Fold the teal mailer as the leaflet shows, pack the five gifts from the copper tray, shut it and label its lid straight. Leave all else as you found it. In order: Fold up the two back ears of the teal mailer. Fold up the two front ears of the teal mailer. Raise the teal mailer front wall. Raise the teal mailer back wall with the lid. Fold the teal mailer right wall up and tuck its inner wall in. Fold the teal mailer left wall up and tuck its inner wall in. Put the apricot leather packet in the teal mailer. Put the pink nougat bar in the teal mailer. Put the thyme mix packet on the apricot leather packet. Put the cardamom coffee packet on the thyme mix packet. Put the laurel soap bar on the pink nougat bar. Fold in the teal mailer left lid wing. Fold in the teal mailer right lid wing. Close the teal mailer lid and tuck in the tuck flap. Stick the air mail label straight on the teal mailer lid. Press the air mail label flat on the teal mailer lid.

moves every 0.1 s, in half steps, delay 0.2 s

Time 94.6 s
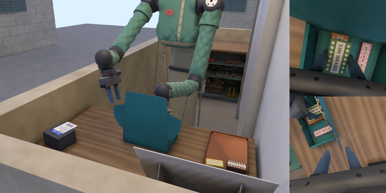C523 R467619522525595483444500417040e453590657 L520662512489597476410500543051e591630633

L500518502
L500506502
L500500502500500500514
L500498502500500500512
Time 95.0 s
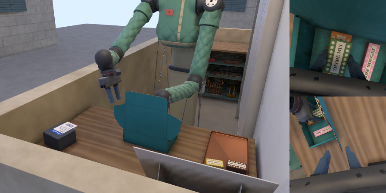C523 R467619522525595483444500417040e453590657 L520669512489597476410500543051e592630633

hold
hold
L500492502
L500478502
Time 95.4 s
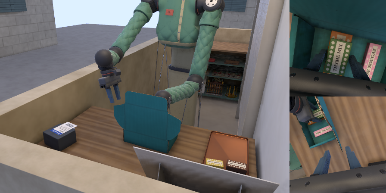C523 R467619522525595483444500417040e453590657 L520669512489597476410500543063e592630633

L502458504
L505432510
L513410515
L533414508
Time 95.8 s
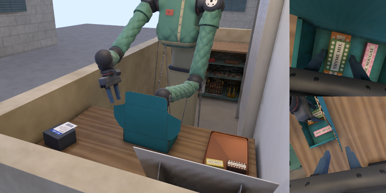C523 R467619522525595483444500417040e453590657 L520663513489597476410500543063e592630633

L556428494500498500500
L577460479500490500500
L590486468500478500505
L594496466500462500500
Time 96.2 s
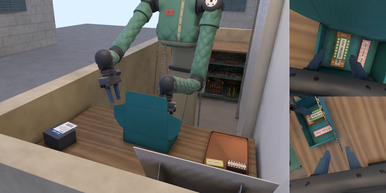C523 R467619522526595483444500417040e453590657 L529646513489596476409500542063e596630631

L592496466500450500500
L594496466500444500500
L592496466500444498500
L592498464498444498500
